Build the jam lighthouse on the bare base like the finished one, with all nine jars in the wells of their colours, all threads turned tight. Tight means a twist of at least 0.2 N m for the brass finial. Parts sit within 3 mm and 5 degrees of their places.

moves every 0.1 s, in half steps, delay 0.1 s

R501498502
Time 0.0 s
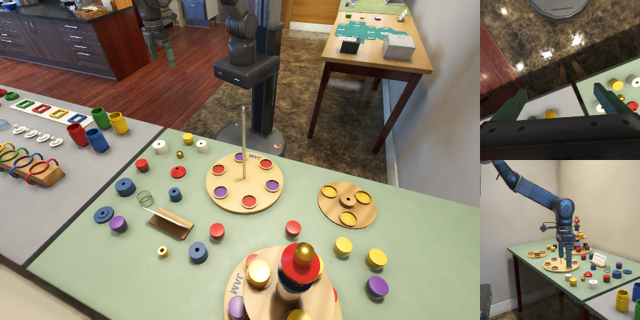C546 R422597485500600500575500434110e479483531

B501502500
B505509500
B511518500
B517527500
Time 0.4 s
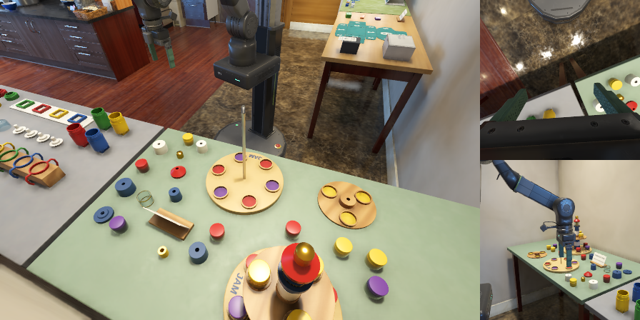C546 R423597481500600500575500434110e480482527

B521535500
B525542500
B529548499
R502500499 B532552499
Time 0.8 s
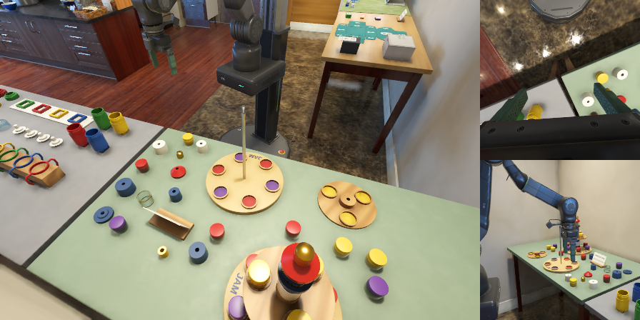C546 R429597462500600500575500434110e486482507

B534556500
B535558500
B535559500
B535558500
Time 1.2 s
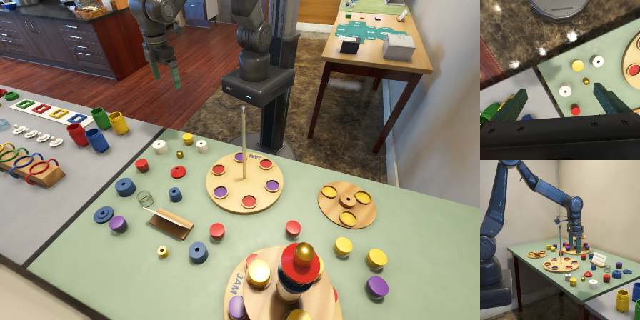C546 R439597430500600500575500433110e495483480

B534556500
B532552499
B529548499
B525542500
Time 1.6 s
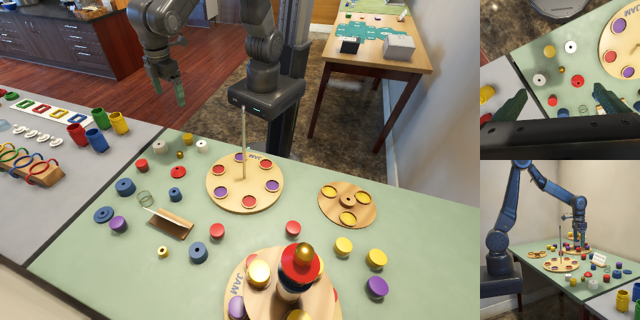C546 R446597406500600500574500433110e503483455

B521535500
B516528500
B511519500
B506510500
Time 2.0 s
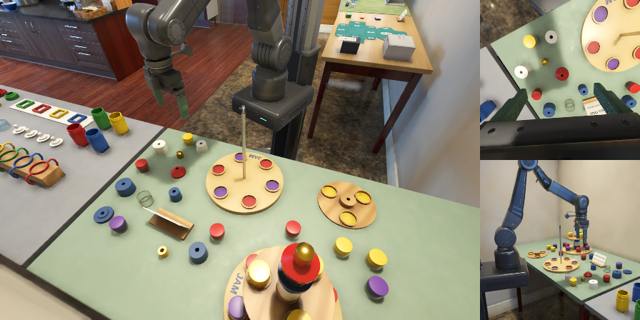C546 R450597394500600500575500433110e507482441

hold
hold
hold
hold
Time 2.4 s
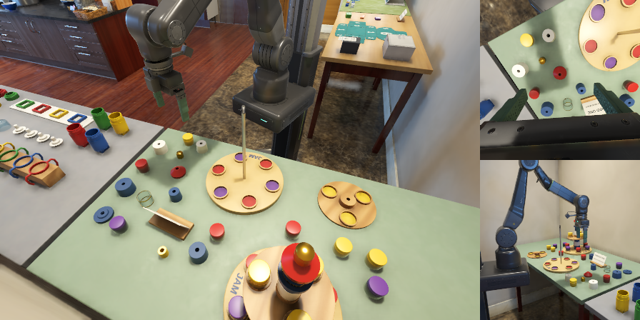C546 R450597394500600500574500433110e507482440

hold
R489510501502500499460
R474526502503500496460
R457542499509500491460
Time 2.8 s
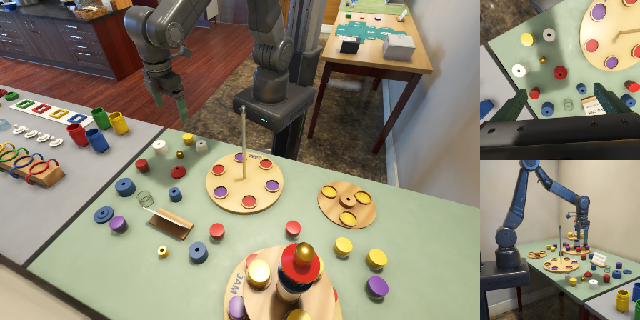C546 R446601394502600502574500433085e504484437

R445550498517500485460
R434564497525500479500
R423574498530500474500
R419580498531500473500
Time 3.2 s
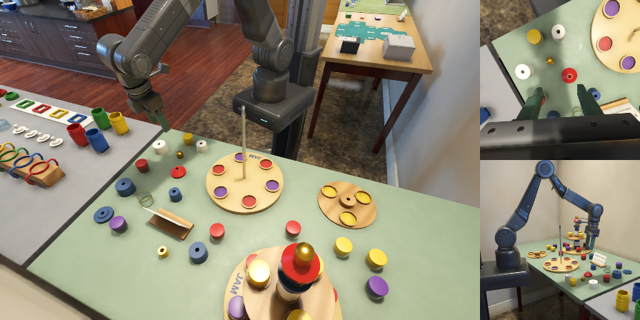C546 R433613393516597518574500433056e485499422

R420580499528498475500
R424578500517498485500
R428574500506500495500
R442562500
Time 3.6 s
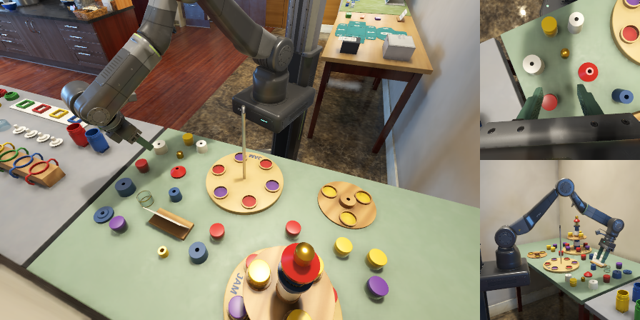C546 R415632392528590532575500434056e465523411

R457552499
R472540498
R481530498
R491516500
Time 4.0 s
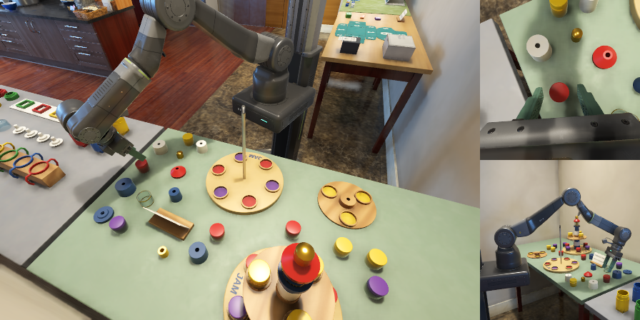C546 R409640392528591532575500434056e459532409

hold
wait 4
R503498501
hold
R503498501
